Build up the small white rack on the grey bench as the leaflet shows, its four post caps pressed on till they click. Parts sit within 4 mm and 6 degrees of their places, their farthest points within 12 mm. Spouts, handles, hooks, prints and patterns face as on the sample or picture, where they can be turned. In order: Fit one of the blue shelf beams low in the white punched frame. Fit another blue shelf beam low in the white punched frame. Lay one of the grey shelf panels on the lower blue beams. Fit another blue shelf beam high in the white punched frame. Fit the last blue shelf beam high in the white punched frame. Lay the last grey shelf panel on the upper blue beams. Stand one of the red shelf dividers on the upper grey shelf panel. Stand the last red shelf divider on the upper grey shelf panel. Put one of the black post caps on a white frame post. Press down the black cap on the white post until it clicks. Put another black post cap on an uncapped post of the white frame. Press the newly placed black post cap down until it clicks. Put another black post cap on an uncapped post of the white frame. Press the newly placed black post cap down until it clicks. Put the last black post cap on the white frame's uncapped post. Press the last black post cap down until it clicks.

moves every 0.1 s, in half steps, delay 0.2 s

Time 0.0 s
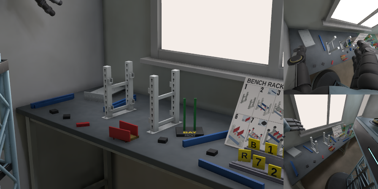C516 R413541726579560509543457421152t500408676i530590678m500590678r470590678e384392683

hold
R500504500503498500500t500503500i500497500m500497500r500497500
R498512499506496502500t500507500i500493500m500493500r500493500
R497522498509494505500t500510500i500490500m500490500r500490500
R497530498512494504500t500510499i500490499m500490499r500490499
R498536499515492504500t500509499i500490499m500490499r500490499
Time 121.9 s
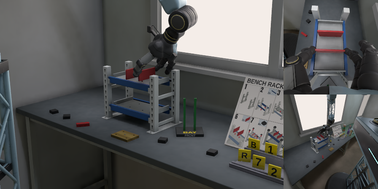C516 R509602677455576547570498571089t500441676i530595676m500553678r470594676e479452651

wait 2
Rt500508500m500487499
Rt500503500m500496500
Rt500499500m500501500
hold
R500500500t500499500
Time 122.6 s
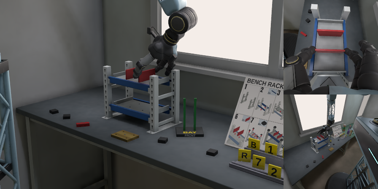C516 R509603677455576547570497571091t500440676i530595676m500554678r470594676e479452651

Rm500501500
Rt500495501i500504498m500504500r500504498
Rt500489501i500512494m500508500r500512494
Rt500488500i500517491m500510500r500516491
Rt500491500i500516490m500509500r500520488
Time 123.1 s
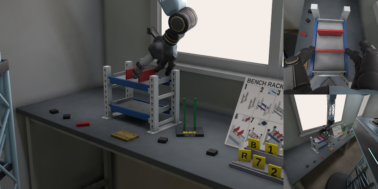C516 R509603677455576547570497571098t500436676i530597675m500557678r470596675e479452651

R498498499t500495499i500516489
R498492499i500513490r500510493
R500482500t500500499r500508494
R500468500t500502500i500503497
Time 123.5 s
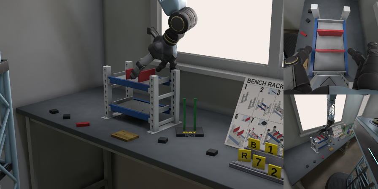C516 R509603677455576547570497571118t500426676i530619662m500567678r470617663e479452651

R497458500t500503500i500503497m500499500r500504496
R482454497498500499500t500506500m500495500
R462454491498502499500t500509500m500492500r500501499e479438501
R429464481498504496500t500511500m500489500e473428502
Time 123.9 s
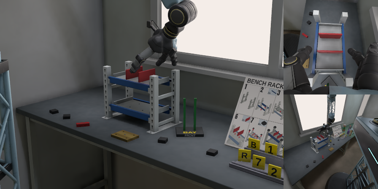C516 R509596677456577547570497571116t500427676i530621661m500567678r470623658e478447651

R402478470495506494500t500510500m500489500e469424501
R386494465495510491500t500508500m500489500
R382506462495514491500t500506500m500489500
R384520461495518491500t500507500m500488500
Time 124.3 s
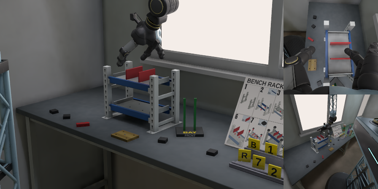C516 R492589672461579547573496568093t500438676i530621661m500554678r470625657e472432652

R387532466495520491500t500508500m500488500
R398540475495520494500t500509500m500488500
R408544482496520495500t500509500m500489500e518524493
R411546492498520496500t500510500m500495500e519540502
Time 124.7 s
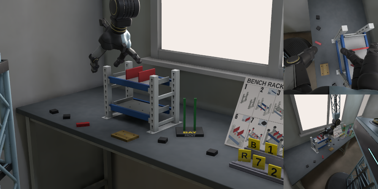C516 R468595664474584549582492557071t500446676i530621661m500540678r470625657e469424649

R409548500498520496500t500511500m500495500
R407554512501520496500t500512500e508576539
R406560526502522497500t500508500m500499500e505590549
R411564540504524501500t500503500i500503497m500494499r500499501e496604558
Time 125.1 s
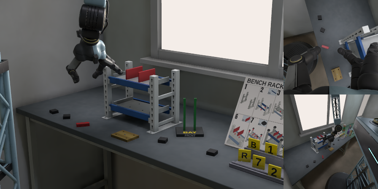C516 R448605663485585550589490544052t500457676i530621661m500532678r470625657e472432651

R421566560506524505500t500501500i500504496m500499500r500501500e488606559
R431566576508524506500t500504500
R448564587510526510500t500504499i500504496m500498499r500499501
R465566584509524512500t500501500m500502500r500499501
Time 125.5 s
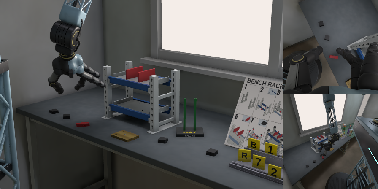C516 R430619674493583555596490528043t500463676i530620661m500529678r470626656e472453663

R482568569506518512500t500502500i500505496
R492564549504514508500t500502500i500503497
R499552524i500503497
R500536507502502501500i500505496
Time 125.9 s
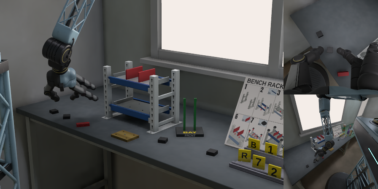C516 R423634690495580560599497512041t500466676i530621661m500530678r470624658e470471668

R500518500i500505496
hold
Ri500503497
hold
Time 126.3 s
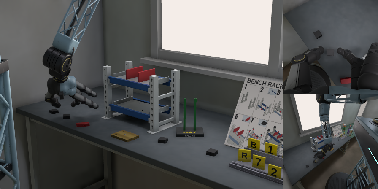C516 R423640692496579561599498510041t500467676i530623659m500531678r470624657e470480668

hold
R501512498
R501524498
R501528498
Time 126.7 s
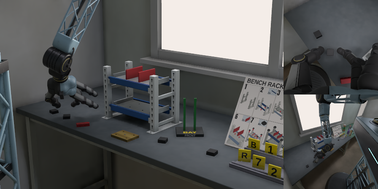C516 R423640692496579561599498510041t500467676i530624657m500531678r470624657e470480668

R501526498e495526504
R501526498
R498526499t500502500m500499500
R500522500t500505500m500495500
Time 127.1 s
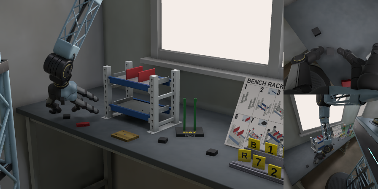C516 R423647691496579561599498510041t500467676i530625657m500531678r470624657e470486668

R500518500
R500512500t500505500m500496500
R500504500t500505500m500496500
Rm500496500
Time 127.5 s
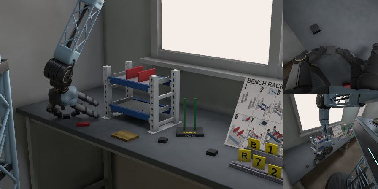C516 R423651691495579561599498510032t500471676i530625657m500527678r470624657e469490668

Rt500502499m500497499
Rt500511497i500495504m500486495r500498502
Rt500518494i500493506m500476490r500494505
R503496500t500522492i500492506m500473488r500490508
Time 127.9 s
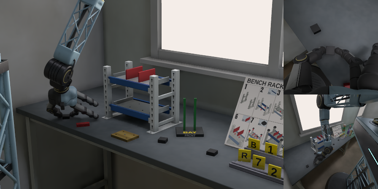C516 R423651691495579561599498510027t500472676i530624657m500523677r470624657e470491668

R503488500t500520492i500492506m500475489
R500480500t500518494i500492506m500477491r500492506
R499478502t500513496i500492505m500480492r500492505
R499478502t500504499i500492505m500486494r500492505
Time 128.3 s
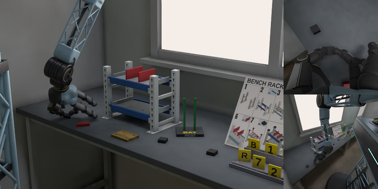C516 R424649691496579561599498510016t500480673i530615665m500519676r470615665e470489668

R500482500t500497501i500492505m500494497r500492505
Rt500495502i500492505m500497499r500492505
Rm500498499r500495503
Rt500499501i500501500m500497499r500500499
